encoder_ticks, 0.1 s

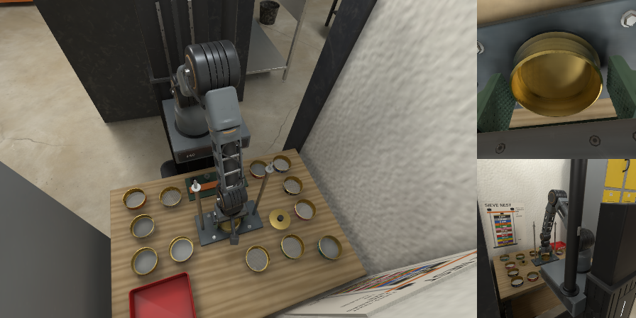R joints -4 39 120 -1 20 6, 437 26 39, 1 0 -100, -2 -100 0, 94. Torso joints 486. Base. Camera 689 -90 807, -52 25 -82, 33 94 8
2001,2493,3418,2039,2277,2117,94,486,0,0,2048

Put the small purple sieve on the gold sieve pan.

2001,2479,3422,2039,2287,2116,94,486,0,0,2048
